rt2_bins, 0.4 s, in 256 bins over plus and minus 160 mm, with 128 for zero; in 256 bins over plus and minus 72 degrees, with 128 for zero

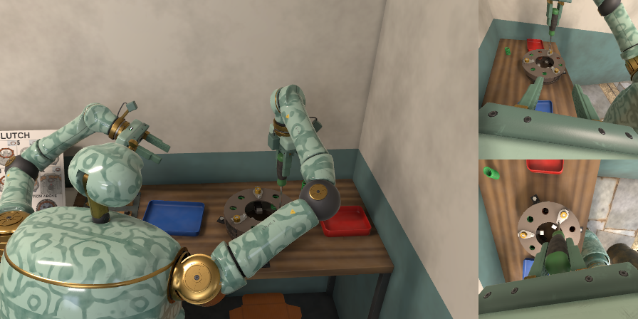R 543 -335 268, 0 -1 -100, -80 -60 1, 29. L 488 11 286, 1 -91 -42, -100 0 -1, 52. Base. Camera -514 -491 991, 81 22 -55, 27 -96 2

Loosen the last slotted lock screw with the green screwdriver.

0 125 126 126 128 128 128 211 128 128 128 128 128 128 134 128 128 128
